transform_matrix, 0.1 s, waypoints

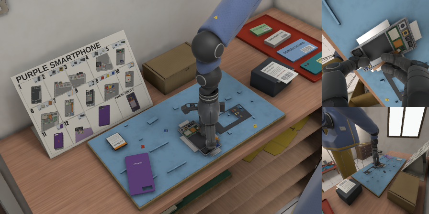R 572 -21 28, -4 4 -100, 76 -65 -5, 26, tips 0 -25 159, 15 23 160, -15 26 160. Camera -46 645 1034, 58 -45 -68, -67 -74 -8
matrix: 0.653 0.756 -0.042 0.572 0.757 -0.652 0.035 -0.021 -0.001 -0.055 -0.998 0.028; gripper: 0.026; thumb: 0.000 -0.025 0.159; index: 0.015 0.023 0.160; middle: -0.015 0.026 0.160

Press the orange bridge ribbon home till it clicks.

matrix: 0.655 0.754 -0.044 0.573 0.756 -0.654 0.041 -0.017 0.002 -0.060 -0.998 0.021; gripper: 0.025; index: 0.015 0.022 0.160; middle: -0.015 0.021 0.161
